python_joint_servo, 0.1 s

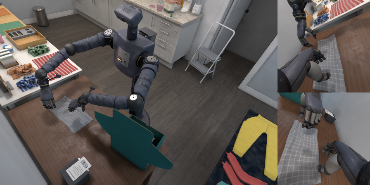R joints 70 30 -74 60 101 -62 -49, 645 -135 90, -5 2 -100, 35 94 0, 47, tips 15 16 124, 22 78 126, 4 78 125, -13 78 121, -28 80 109. L joints 84 32 -102 94 86 -39 3, 532 21 94, -7 -3 -100, -49 87 1, 48, tips 15 -15 125, 21 -78 126, 4 -78 126, -12 -78 122, -27 -80 109. Torso joints 705. Base. Camera 810 781 1057, -54 -45 -71, -72 69 11
right.servo_j([1.224, 0.516, -1.291, 1.041, 1.771, -1.074, -0.854])
right.gripper.move(0.047)
right.move_thumb(0.015, 0.016, 0.124)
right.move_index(0.022, 0.078, 0.126)
right.move_middle(0.004, 0.078, 0.125)
right.move_ring(-0.013, 0.078, 0.121)
right.move_little(-0.028, 0.080, 0.109)
left.servo_j([1.465, 0.562, -1.783, 1.649, 1.509, -0.674, 0.044])
left.gripper.move(0.048)
left.move_thumb(0.015, -0.015, 0.125)
left.move_index(0.021, -0.078, 0.126)
left.move_middle(0.004, -0.078, 0.126)
left.move_ring(-0.012, -0.078, 0.122)
left.move_little(-0.027, -0.080, 0.109)
torso.move(0.705)
base.move(0.000, 0.000, 0.000)

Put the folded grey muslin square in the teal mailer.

right.servo_j([1.215, 0.424, -1.278, 0.944, 1.797, -1.141, -1.011])
right.move_little(-0.028, 0.081, 0.109)
left.servo_j([1.423, 0.485, -1.761, 1.574, 1.575, -0.685, -0.115])
left.move_thumb(0.015, -0.015, 0.124)
left.move_index(0.021, -0.079, 0.125)
